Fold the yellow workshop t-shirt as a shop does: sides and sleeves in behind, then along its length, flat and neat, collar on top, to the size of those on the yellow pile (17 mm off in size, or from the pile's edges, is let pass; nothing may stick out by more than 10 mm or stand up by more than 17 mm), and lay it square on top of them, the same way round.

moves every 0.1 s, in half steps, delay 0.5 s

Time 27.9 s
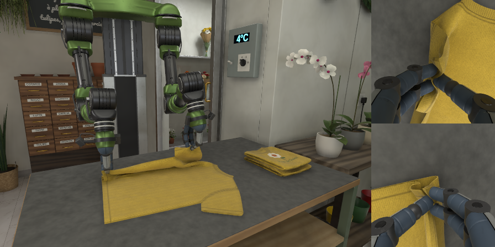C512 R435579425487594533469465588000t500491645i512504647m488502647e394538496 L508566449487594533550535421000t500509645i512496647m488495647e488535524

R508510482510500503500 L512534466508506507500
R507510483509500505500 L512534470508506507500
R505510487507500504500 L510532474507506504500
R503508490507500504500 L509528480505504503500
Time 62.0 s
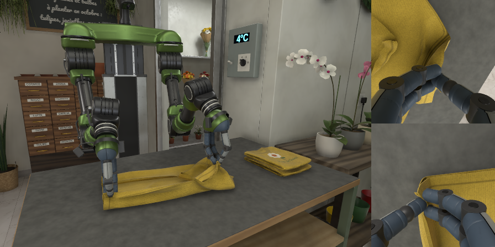C512 R450578389507599484472517594000t500484643i512496644m488495644e401564482 L527565414506599484567484427000t500507645i512501646m488496647e494558507

Re492452514 Le497456519
Re493450512 Le497456519
Re494448510 Le495454518
Re494448510 Le496452516
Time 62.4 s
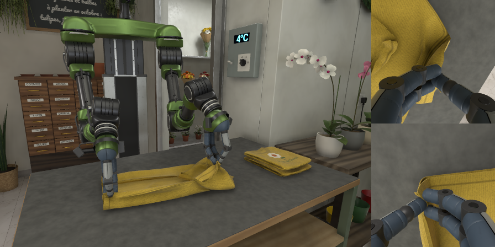C512 R450579389507599484472517594000t500484643i512496644m488495644e400560483 L527565413506599484567484427000t500507645i512501646m488496647e493554509

Re495450509 L499498502e497454514
R499498502e496454507 Le498458512
Re498460503 L499496502e497464510
Re498466503 Le498470508
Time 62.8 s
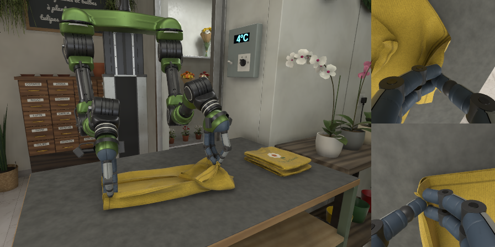C512 R450579389507599484472517594000t500484643i512496644m488495644e399552486 L527565414506599484567484427000t500507645i512501646m488496647e492547512

R499498502
R499496502e500480500 Le499482502
hold
hold
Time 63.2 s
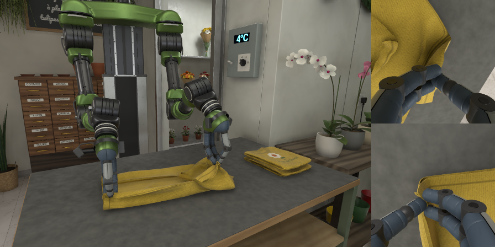C512 R450579389507599484472517594000t500484643i512496644m488495644e398544487 L527565414506599484567484427000t500507645i512501646m488496647e492540515

hold
hold
L497496505498502499500
R497498505497500501500 L497496510
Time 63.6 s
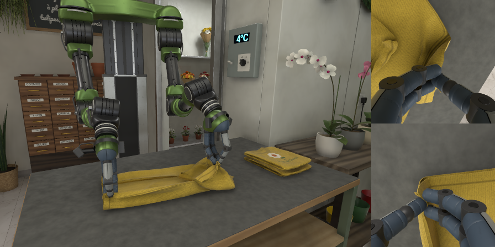C512 R450579389507599484472517594000t500484643i512496644m488495644e397540488 L527565414506599484567484427000t500507645i512501646m488496647e491536516

R498498508496500500500 L494498519497504498500
R495498513494500499500 L490498526495506497500
R494498515493500496500 L486502538493508496500
R492498518491500495500 L482504545494510494500
R492500523491500495500 L481508551492510493500
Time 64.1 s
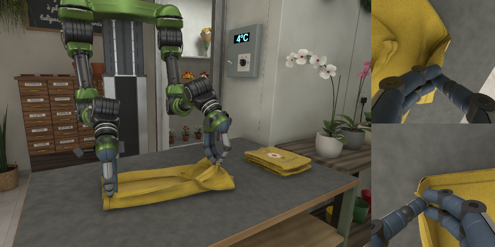C512 R450579389507599484472517594000t500484643i512496644m488495644e397539488 L527565414506599484567484427000t500507645i512501646m488496647e491536516

R491502525490500497500 L480510553492512493500
R491502525490500497500 L482512554490512492500
R491504525489500496500 L483514552490512492500
R491506525489500496500 L482518549490512492500
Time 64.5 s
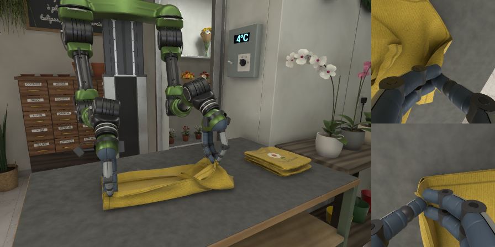C512 R450578390507598482472520594000t500484643i512496644m488495644e396541490 L526565417507598482564481426000t500506645i512501646m488496647e490538521

R492506523489500496500 L482520549490512492500
R490506522489500496500 L481522547490512492500
R490506522489500496500 L482524545490512492500
R490508522489500496500 L483526543490512492500
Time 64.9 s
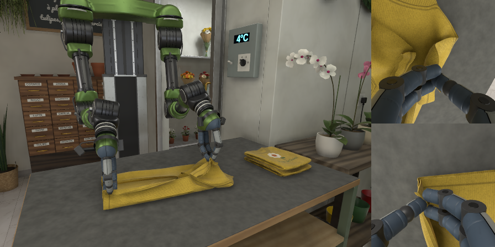C512 R449579393509597477472525593000t500484643i512496644m488495644e393543496 L523566424510597477559476423000t500506645i512501646m488496647e487543531

R490508522489500496500 L484528541490512492500
R492510518489500496500 L486528538490510492500
R494510519491500495500 L488528534490510492500
R494508515491500495500 L488524530492510493500
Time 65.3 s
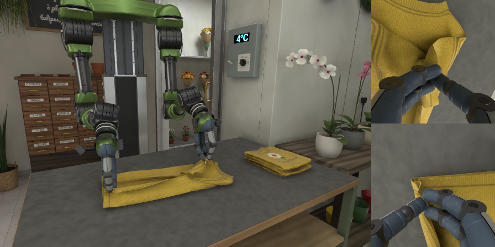C512 R447580397511595471473531591000t500484643i512496644m488495644e390545501 L520569432512595471553469421000t500506645i512501646m488496647e484546542

R495508513493500496500 L491520525494508494500
R497504510 L492514518496506495500
R498504508 L495510513
R497502505498500499500
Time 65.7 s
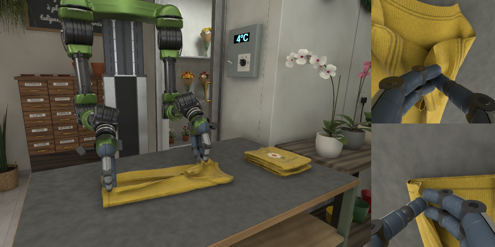C512 R446581400514593465474537589000t500484643i512496644m488495644e387547507 L518574438514593466546463419000t500506645i512501646m488496647e482548553

R498500503
R499498502
L499500502
hold
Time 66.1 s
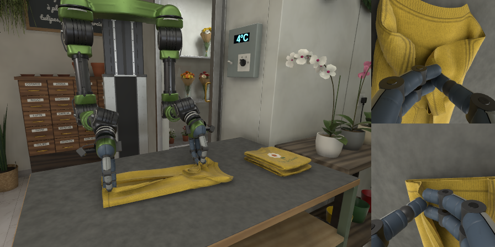C512 R445583402516591462475541587000t500484643i512496644m488495644e385547510 L516577442515591462541459419000t500506645i512501646m488496647e480549560

hold
hold
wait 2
L500498500
hold
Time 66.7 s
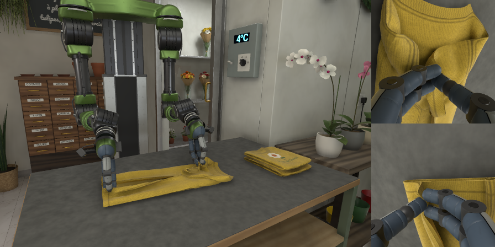C512 R445583402516591461475542587000t500484643i512496644m488495644e384548511 L516578442516591461540458419000t500506645i512501646m488496647e480549561

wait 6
L498498503
R498500503 L496498507502500501500
R497502505502500501500 L493498512503500502500
R496502507503500502500 L491498516508500502500
R498502508505500503500 L488498518510500503500
R498504508505500503500 L487498520510500503500
R497504510505500503500 L487500520511500504500
R495506509505500503500 L487500520511500504500
R496506507505500503500 L487502520511500504500
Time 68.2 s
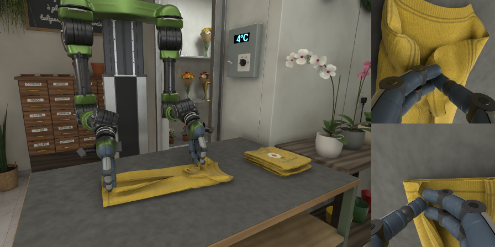C512 R445583402516591461475542587000t500484643i512496644m488495644e384548511 L516578443515591462541459418000t500506645i512501646m488496647e480549561

R496506507506500501500 L487502520511500504500
R497508505506500501500 L488504518511500504500
R497508505 L489504517510500506500
R498506503503500502500 L491504511
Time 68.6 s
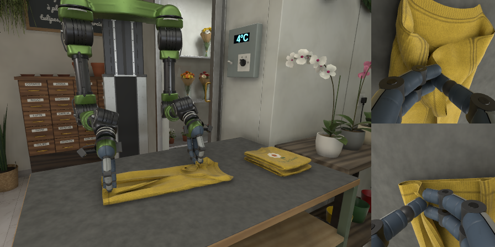C512 R445584403514592464474539589000t500484643i512496644m488495644e384548511 L514578446513594468542465416000t500506645i512501646m488496647e480549562

R498504503 L492502510505500503500
hold
hold
hold
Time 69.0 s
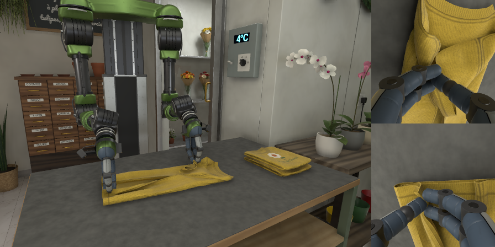C512 R444585404514593467474536590000t500484643i512496644m488495644e384547511 L512579449512596473542470414000t500506645i512501646m488496647e480549562

hold
hold
hold
R499498506503500502500t500507498i500498499m500497498 L499500502502500501500t500492496i500502498m500506497
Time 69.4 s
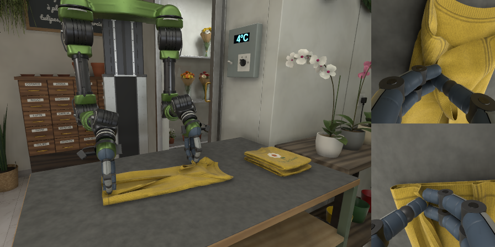C512 R444586405513594468473534590000t500484643i512496644m488495644e385547510 L511579450510597476543474413000t500506645i512501646m488496647e480549561

R498496508508500502500t500499501i500512502m500512502 L498500503503500502500t500519503i500475505m500479503
R497496510510500503500t500491502i500524503m500522502 L498500503506500501500t500547502i500454504m500452501
R495496509511500504500t500488502i500524502m500526502 L497500505508500502500t500553500i500449501m500446499
R494496510511500504500t500490502i500521501m500523501 L497498505508500502500i500465498m500462497
R496496511513500505500i500515501m500514501 L497498505507500504500i500477496
R496496511513500505500i500513501m500510501 L499498506507500504500
R496498511511500504500i500511501m500508501 L499500506507500504500
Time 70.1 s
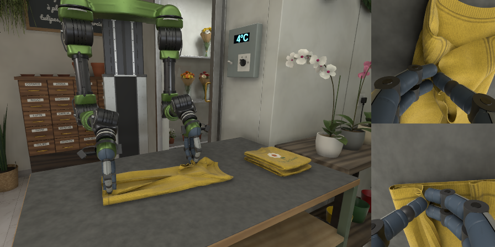C512 R444586405512595471473531591006t500482644i512506645m488505645e385547510 L511580451509597478543476413029t500525648i512480650m488478650e480549561

R497498510510500503500i500509501m500507501 L500498504
R496498507i500507501 L498496503
R497496505 L499490502
R497494505502500501500i500504501 L499486502503500499500
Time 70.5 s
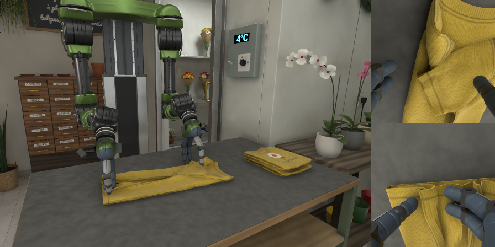C512 R443585407509597477472525593035t500472646i512524646m488524646e386547508 L510580451507598482543480412102t500561645i512442647m488441647e480548559

R496490507502500501500i500502501 L501482503
R498486508503500502500m500501500 L501478503503500502500
R498482508503500502500i500498500m500498500 L503474502503500502500
R498480508505500503500i500496500m500497500 L508470502505500503500
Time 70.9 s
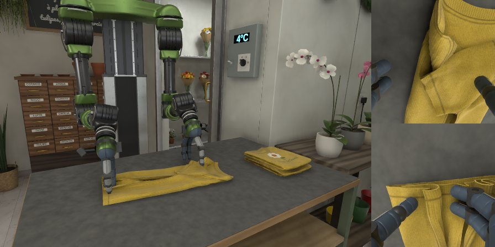C512 R443585408508598481472520594040t500472646i512530646m488529647e387547507 L510580452506599484544483412104t500561645i512440647m488440647e480548558

R498478508506500501500i500495500 L511470501
R499476506506500501500 L514470499506500501500
R500474504506500501500 L517470498
R500474504505500503500 L521470496505500503500
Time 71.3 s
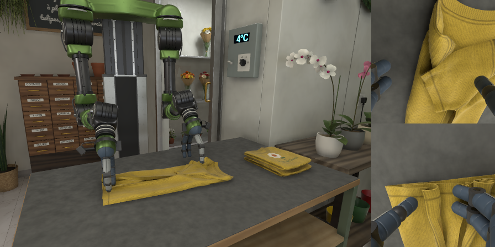C512 R442584409507598483472519594042t500472646i512532647m488530647e387547507 L510576452506599486544485411104t500561645i512440647m488440647e481548556

R500476504505500503500m500499500 L524474495505500503500
R500476504507500504500 L524476493505500503500
R501474503 L527478492506500501500
R503474502506500501500 L525480491
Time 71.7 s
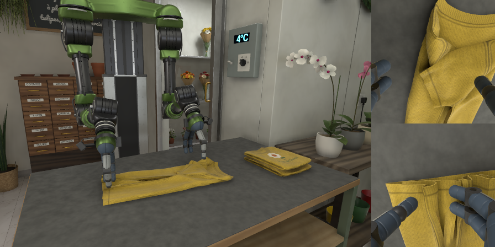C512 R442581410506599485472516595038t500472646i512528647m488528647e387546506 L512573452505599488544487411104t500561645i512440647m488440647e482548554

R503474502506500501500 L521484491503500502500
R503476502508500502500 L516490493
R502482501 L509494496502498501500
hold
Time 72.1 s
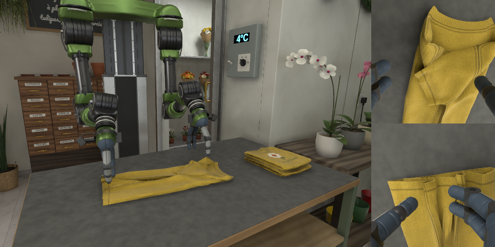C512 R442577410504599489471512595038t500472646i512527647m488527647e389546504 L516569451504600491544490411104t500561645i512440647m488440647e483548549

hold
hold
hold
hold
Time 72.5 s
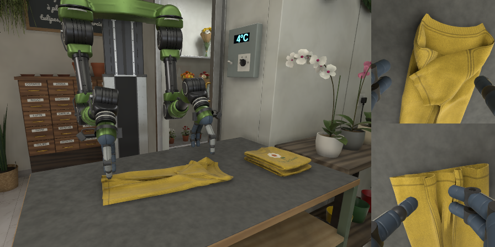C512 R443573410504600492471509595038t500472646i512527647m488527647e390545501 L519566449503600493544492411104t500561645i512440647m488440647e485547545

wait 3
R497498501 L503500499t500498500i500501500
L506500497502498501500t500493501i500505501m500504501
L514502492503496502500t500496500i500504500m500503500
L519504486508492502500t500496500i500504500m500503500
R500500500 L526506482510490503500t500489501i500508501m500508501
L530508480511488504500t500498500i500501500m500500499
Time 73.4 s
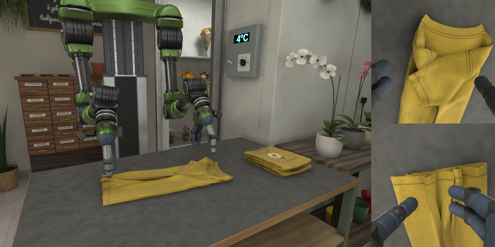C512 R443573410503600493471507596038t500472646i512527647m488527647e391545500 L519566449503600493545493411104t500561645i512440647m488440647e486547544

L531506476511488504500t500503500i500498500m500500499
L531506476511488504500
L530506478510488503500
L529506482510490503500
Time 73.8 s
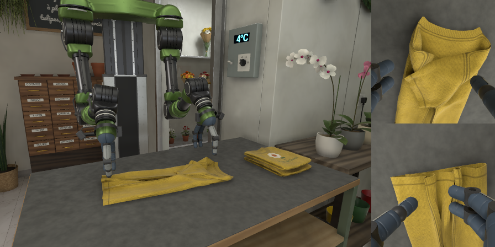C512 R443573410503600493471507596038t500472646i512527647m488527647e391545500 L522567448502600496547496412094t500555646i512445647m488444647e487546542

L522504485507492504500
L517502491505494503500
hold
L503500499
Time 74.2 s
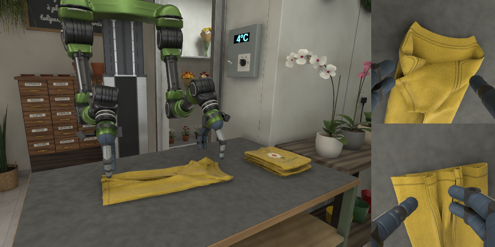C512 R443573410503600493471507596038t500472646i512527647m488527647e391545500 L527568444499600502552502415093t500556646i512445647m488445646e490544534

hold
hold
L503504502491500495500
L510508503483502493500
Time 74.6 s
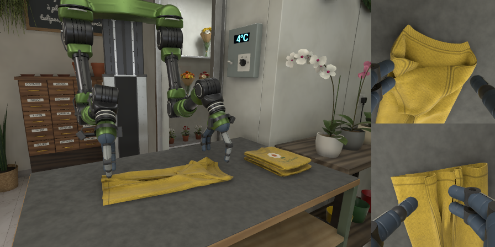C512 R443573410503600493471507596038t500472646i512527647m488527647e391545500 L530569441497600507556507418094t500556646i512444647m488445646e493541529

L515512506475504491500
L517512507474504490500
L517514507472504489500
L515514506472504489500
L510516508
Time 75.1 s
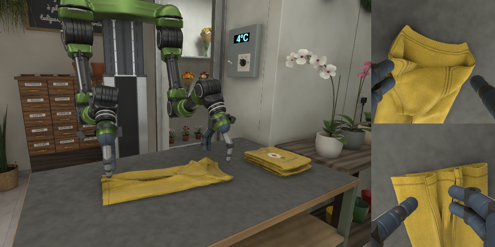C512 R443573410503600493471507596038t500472646i512527647m488527647e391545500 L531570441498600505557505418094t500556646i512444647m488445646e493541529

L503518511
L499520511
L496520511
L495520513
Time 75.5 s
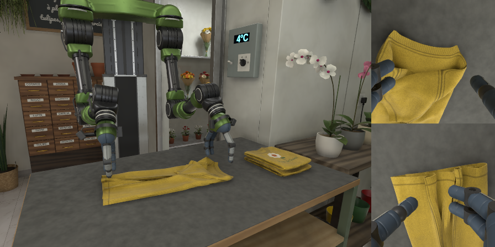C512 R443573410503600493471507596038t500472646i512527647m488527647e391545500 L534572442504600491555491417094t500556646i512444647m488445646e490544536

L494518515
L493516517
L492514514
L492514514
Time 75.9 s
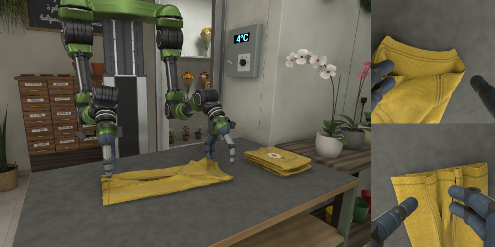C512 R443573410503600493471507596038t500472646i512527647m488527647e391545500 L534575443506599484553484417094t500556646i512444647m488445646e488546542

L492514514
L492514514
L493512512
L494510510
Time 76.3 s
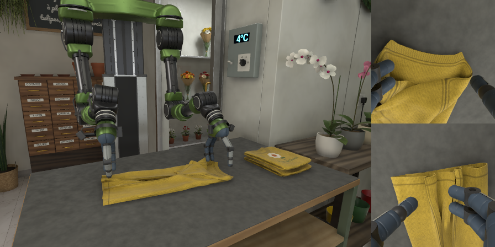C512 R443573410503600493471507596038t500472646i512527647m488527647e391545500 L534578445506599484553484417094t500556646i512444647m488445646e487547545

L494510510
L494510510
L494510510
L496508507
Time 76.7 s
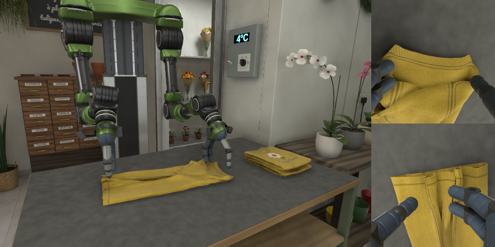C512 R443573410503600493471507596038t500472646i512527647m488527647e391545500 L533580447506599484553484417094t500556646i512444647m488445646e486547547

L497506505
L498504503
L498504503
L499504502
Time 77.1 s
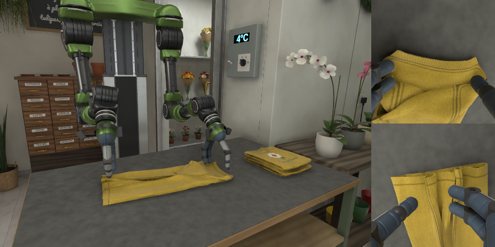C512 R443573410503600493471507596038t500472646i512527647m488527647e391545500 L532582448506599484553484417094t500556646i512444647m488445646e485547549

L499504502
hold
L499500502498500499500
hold
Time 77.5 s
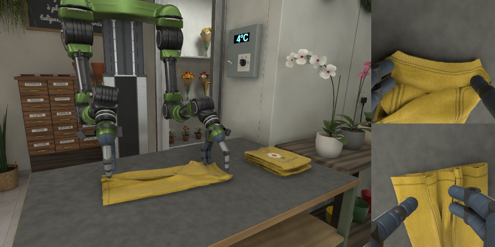C512 R443573410503600493471507596038t500472646i512527647m488527647e391545500 L532583449506599484553484417094t500556646i512444647m488445646e485548550

hold
Lm500499501
hold
hold
